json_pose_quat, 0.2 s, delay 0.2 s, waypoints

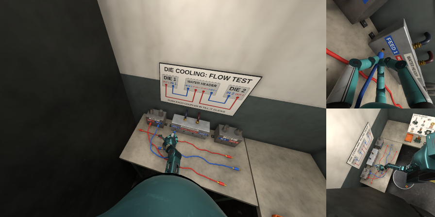R 564 -32 57, 89 -25 -38, -5 -89 46, 1, tips 0 -12 152, 1 1 148, -11 6 152. Base. Camera 109 8 852, 68 7 -73, 10 -99 0
{"arm": {"position": [0.564, -0.032, 0.057], "rotation": [0.216, 0.825, 0.104, 0.511], "gripper": 0.001, "thumb": [0.000, -0.012, 0.152], "index": [0.001, 0.001, 0.148], "middle": [-0.011, 0.006, 0.152]}, "base": [0.000, 0.000, 0.000]}

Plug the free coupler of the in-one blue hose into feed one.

{"arm": {"position": [0.573, -0.035, 0.058], "rotation": [0.216, 0.826, 0.103, 0.511], "gripper": 0.000, "thumb": [0.000, -0.002, 0.147], "index": [-0.004, -0.002, 0.144], "middle": [0.003, -0.002, 0.144]}}
